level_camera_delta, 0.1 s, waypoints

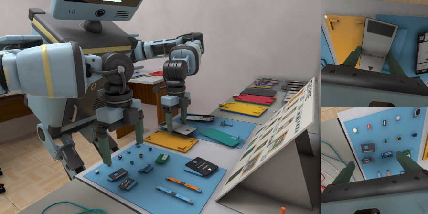R -106 263 482, 0 100 0, 57 0 82, 110. L 47 310 732, 0 100 0, 71 0 70, 68. Base. Camera 1098, -2 31 95, 100 5 0

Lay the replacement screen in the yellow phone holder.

R499500500501500499500 L477503459500488500496 B500500500
